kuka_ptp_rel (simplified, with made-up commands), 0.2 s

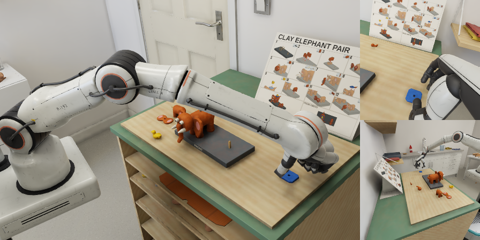R joints 46 59 55 25 75 -83, 681 -384 59, -4 38 -92, 100 7 -2, 30, tips 23 31 156, 23 102 157, 9 62 106, -14 57 94, -31 55 84. Torso joints 486. Base. Camera 64 -934 730, 38 76 -52, 86 -50 -11

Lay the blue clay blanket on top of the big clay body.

PTP_REL {A1 -0.34, A2 0.29, A3 -0.57, A4 -0.60, A5 0.23, A6 -2.68}
GRIP(29.1)
